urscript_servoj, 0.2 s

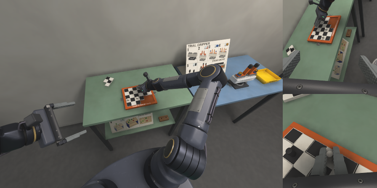R joints 46 56 35 95 14 -2 97, 624 -264 837, 70 34 -63, 44 -90 0, 11. L joints -4 -15 -5 131 38 48 56, 333 114 1115, 36 -72 -59, -90 -9 -43, 110. Torso joints 520. Camera 41 -31 1527, 57 -25 -78, -40 -92 0
servoj([0.7963, 0.9825, 0.6141, 1.6585, 0.2501, -0.0418, 1.6971]) # right
rq_move(229) # right
servoj([-0.0667, -0.2694, -0.0924, 2.2835, 0.6714, 0.8447, 0.9830]) # left
rq_move(0) # left
set_torso([0.520])

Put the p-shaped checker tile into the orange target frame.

servoj([0.7966, 0.9846, 0.6141, 1.6580, 0.2494, -0.0424, 1.6962]) # right
rq_move(196) # right
